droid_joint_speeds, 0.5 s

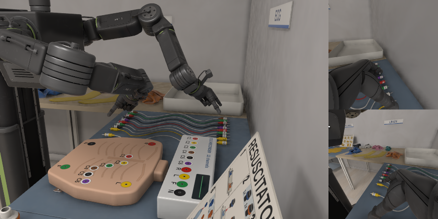R joints 82 32 -105 111 130 -48 -21, 287 24 134, -66 1 -75, 1 100 0, 55, tips 13 -8 104, 13 84 105, 5 36 63, -9 34 55, -18 33 50. L joints 105 6 -140 80 -114 74 7, 651 145 133, 66 -2 -75, -2 -100 0, 55, tips 13 8 104, 13 -84 105, 5 -36 63, -8 -33 56, -18 -33 50. Torso joints 729. Base. Camera 653 -850 431, -20 93 -30, 98 21 0

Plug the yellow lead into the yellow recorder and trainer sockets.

[-0.13, -0.61, -0.13, -0.31, -0.13, 0.33, 0.19, 0.71, 0.000, 0.038, 0.000, 0.000, -0.030, 0.001, 0.000, 0.000, 0.000, 0.000, 0.000, 0.000, 0.000, 0.000, 0.000, -0.25, -0.07, 0.03, -0.22, -0.07, 0.04, 0.05, 0.71, 0.000, -0.038, 0.000, 0.000, 0.030, 0.001, 0.000, 0.000, 0.000, 0.000, 0.000, 0.000, 0.000, 0.000, 0.000, -0.004, 0.000, 0.000, 0.000]
